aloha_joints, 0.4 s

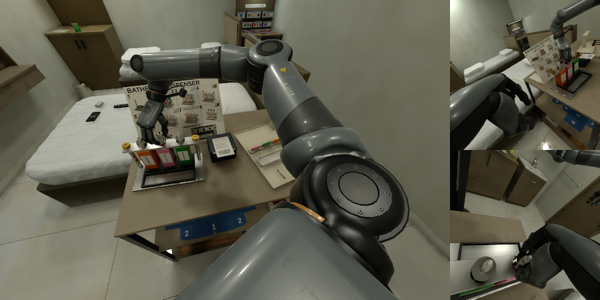R joints 94 53 -89 76 142 -75 -80, 594 -111 171, -1 -1 -100, -38 93 -1, 27, tips 17 26 123, 26 69 124, 6 68 124, -13 41 59. L joints 62 74 -33 69 121 -86 -28, 617 355 304, -16 -30 -94, -68 72 -12, 12, tips 17 -26 124, 25 -67 125, 6 -44 75, -13 -40 66. Torso joints 612. Base. Head -38 48. Camera 113 -49 565, 53 -41 -74, -62 -79 0
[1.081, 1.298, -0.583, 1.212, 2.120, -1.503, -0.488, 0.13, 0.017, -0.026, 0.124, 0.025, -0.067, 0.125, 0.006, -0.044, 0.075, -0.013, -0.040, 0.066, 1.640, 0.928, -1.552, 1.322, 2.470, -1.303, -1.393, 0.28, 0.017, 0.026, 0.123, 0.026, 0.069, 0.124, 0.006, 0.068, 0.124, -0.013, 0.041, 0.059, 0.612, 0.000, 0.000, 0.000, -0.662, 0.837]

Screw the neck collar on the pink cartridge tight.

[1.084, 1.296, -0.584, 1.209, 2.118, -1.505, -0.487, 0.13, 0.017, -0.026, 0.124, 0.026, -0.066, 0.125, 0.006, -0.043, 0.075, -0.013, -0.040, 0.066, 1.840, 1.177, -1.843, 1.803, 2.224, -0.647, -0.495, 0.12, 0.019, 0.041, 0.119, 0.025, 0.062, 0.122, 0.006, 0.060, 0.121, -0.013, 0.042, 0.057, 0.611, 0.000, 0.000, 0.000, -0.662, 0.837]
